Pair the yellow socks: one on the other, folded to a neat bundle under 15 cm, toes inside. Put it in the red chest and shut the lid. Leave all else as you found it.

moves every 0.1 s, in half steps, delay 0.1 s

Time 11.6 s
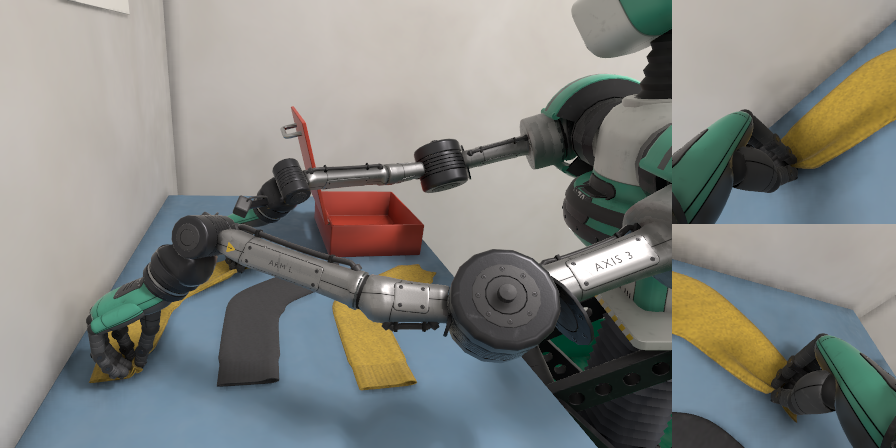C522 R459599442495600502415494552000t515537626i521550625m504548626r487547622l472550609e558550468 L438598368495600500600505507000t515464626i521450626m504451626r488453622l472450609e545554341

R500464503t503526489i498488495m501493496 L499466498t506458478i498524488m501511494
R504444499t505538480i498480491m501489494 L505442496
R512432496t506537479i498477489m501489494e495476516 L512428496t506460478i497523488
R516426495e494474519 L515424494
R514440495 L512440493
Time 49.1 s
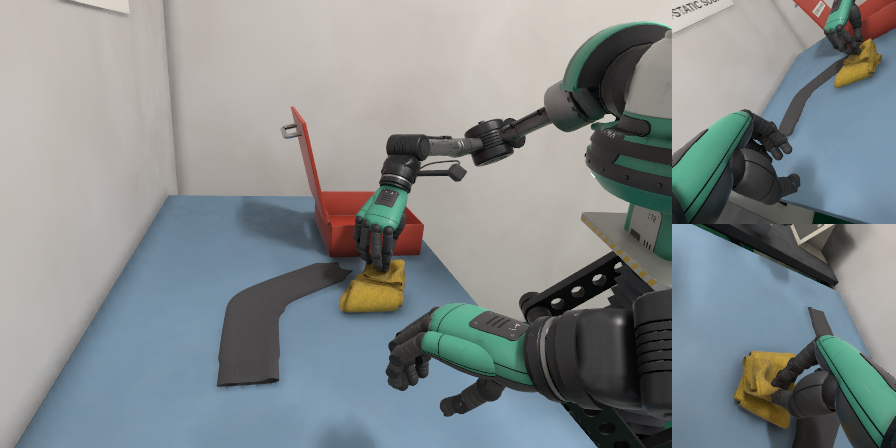C522 R529588429500600500453500412000t514536625i521550626m509552627r487547622l473549609e596544510 L531573336477594525563534430026t515474625i521433625m504433625r487433622l472431609e638531288

hold
R500500500
hold
hold
R500498500t506537482i498482492m496489494r500503500l499502500
R500496500t503515493i499499498m496502497r499511501l497514502
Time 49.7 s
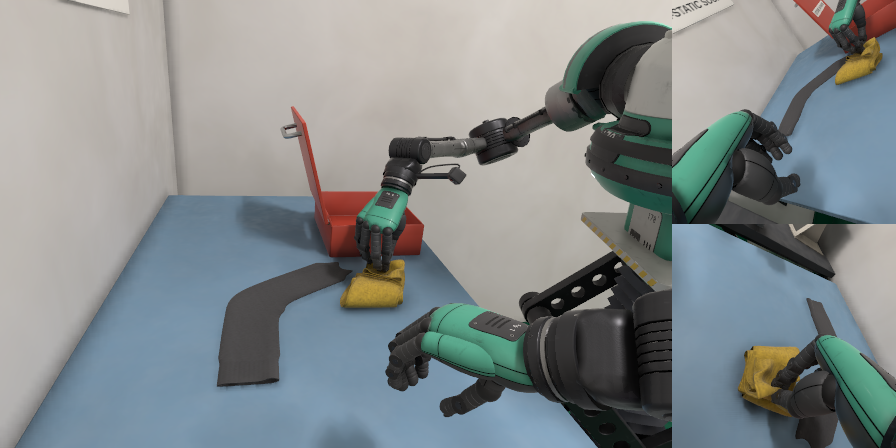C522 R530590432500600500451500413000t514536625i521550626m509552627r487547622l473549609e599544513 L531573336477594525563534430026t515474625i521433625m504433625r487433622l472431609e638531288

R500492500t502488499i500522501m497520499r498530502l498527501e495492504
R500486500t502476500i500527499m498524500r499529500l501527499
R501470502t502472500i500528499m499519499r501520499
R502458503496498501500t500484500i500513499m499511499l502509498
R502460506485492506500t500496499i500503499r501502499
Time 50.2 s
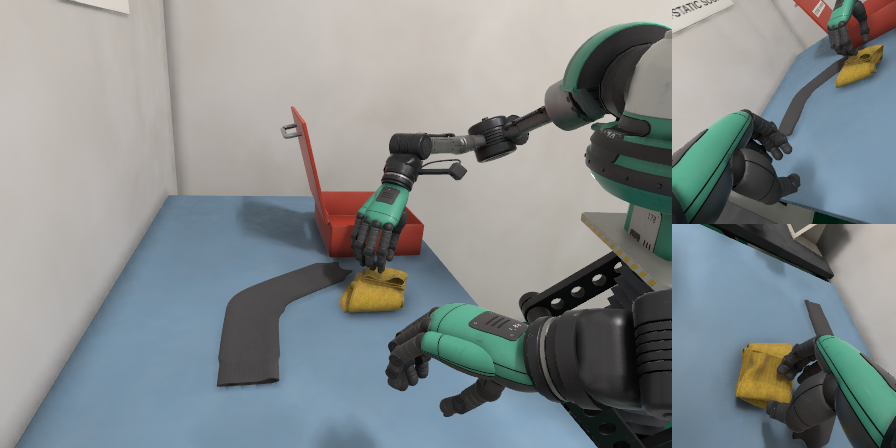C522 R530587432500600500451500413043t515518625i521577626m504575626r486578622l472578610e599542514 L531573336477594525563534430026t515474625i521433625m504433625r487433622l472431609e638531288

R502474509476486511500t500501500i500498500m500502500l500502500
R503486510472482513500
R502488509472484513500
R500492507482490509500
R500498503
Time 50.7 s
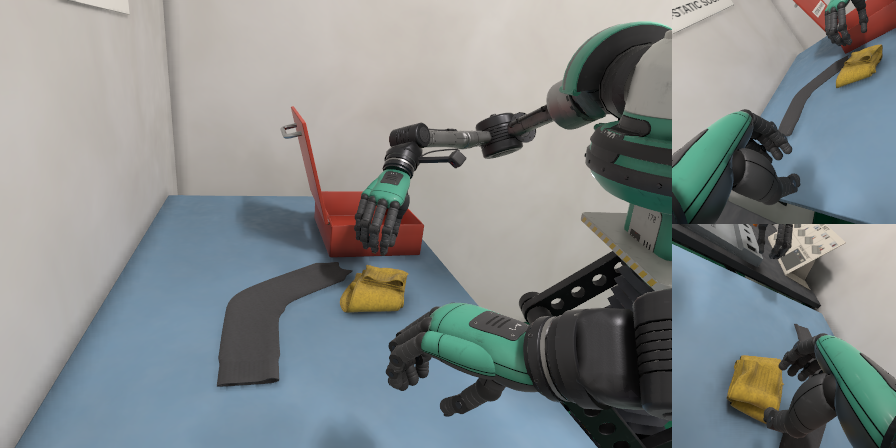C522 R530580433492598481462480410050t515514624i521580625m504579625r487580621l472582609e605541518 L531573336477594525563534430026t515474625i521433625m504433625r487433622l472431609e638531288

hold
hold
hold
R504522502496500501500
R507546502490500503500
